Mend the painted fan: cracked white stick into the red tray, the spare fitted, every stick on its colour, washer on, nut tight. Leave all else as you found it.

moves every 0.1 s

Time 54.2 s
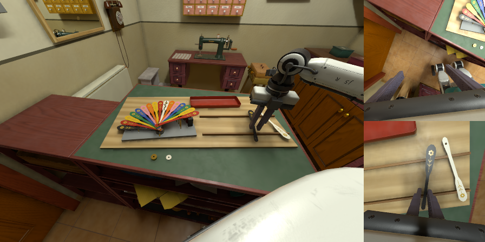C544 R574598343499600500596500471018e624537287 L396538270500600500591500540128e387485197 E476544

R462486501500510499500
R454488501500512499500e480479529
R450489501500513500500e476476530
R450488502500514501500
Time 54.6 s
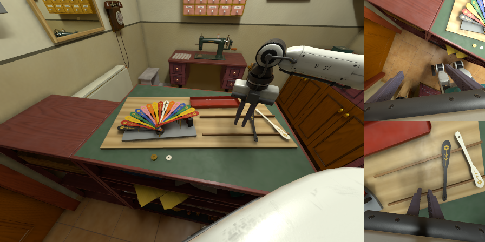C544 R555593343501600500589499455018e615529299 L396538270500600500591500540128e388485197 E476544

R450488501500514501500
R450489501500514501500
R450490501500514501500
R449492502500514501500
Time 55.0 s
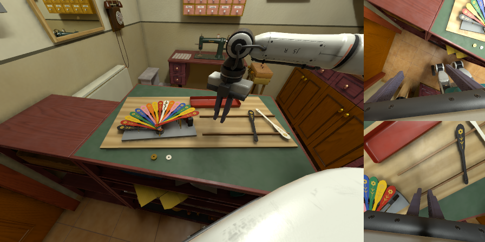C544 R533588344501600500577500437018e600520311 L396538270500600500591500540128e388485197 E476544

R449496502500514501500
R449500501500514501500e457486519
R449501501500514500500
R449500502501514500500
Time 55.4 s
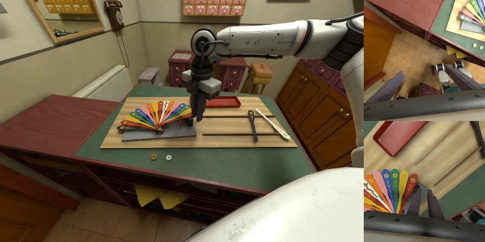C544 R510587344501600499562499421018e580515320 L396538270500600500591500540128e387485197 E476544

R449501502501514501500
R451500501501513501500
R461500501500511501500
R473500501500507501500
